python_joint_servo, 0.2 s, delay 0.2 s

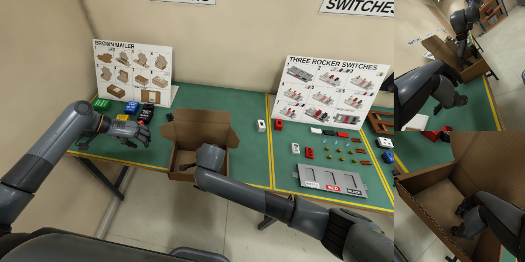R joints 31 22 -72 97 11 -73 63, 458 49 842, -15 -8 -99, 94 28 -17, 31, tips 17 22 124, 25 68 124, 6 71 124, -15 72 121. L joints -2 48 0 103 97 -74 -72, 469 298 932, 12 -24 -96, -23 94 -27, 33, tips 17 -22 124, 26 -71 125, 6 -72 125, -15 -72 121. Torso joints 766. Base. Head 10 52. Camera 121 13 1514, 61 11 -79, 17 -98 0
right.servo_j([0.546, 0.392, -1.249, 1.699, 0.192, -1.269, 1.103])
right.gripper.move(0.031)
right.move_thumb(0.017, 0.022, 0.124)
right.move_index(0.025, 0.068, 0.124)
right.move_middle(0.006, 0.071, 0.124)
right.move_ring(-0.015, 0.072, 0.121)
left.servo_j([-0.040, 0.846, 0.000, 1.801, 1.687, -1.288, -1.252])
left.gripper.move(0.033)
left.move_thumb(0.017, -0.022, 0.124)
left.move_index(0.026, -0.071, 0.125)
left.move_middle(0.006, -0.072, 0.125)
left.move_ring(-0.015, -0.072, 0.121)
torso.move(0.766)
base.move(0.000, 0.000, 0.000)
head.move(0.175, 0.907)

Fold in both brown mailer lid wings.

right.servo_j([0.540, 0.388, -1.259, 1.684, 0.199, -1.269, 1.102])
right.gripper.move(0.033)
right.move_thumb(0.016, 0.022, 0.123)
right.move_index(0.025, 0.073, 0.125)
right.move_middle(0.006, 0.071, 0.125)
left.servo_j([0.391, 0.727, -0.100, 1.227, 1.812, -1.539, -1.554])
left.move_index(0.026, -0.072, 0.125)
left.move_middle(0.006, -0.071, 0.125)
left.move_ring(-0.014, -0.072, 0.121)
torso.move(0.765)
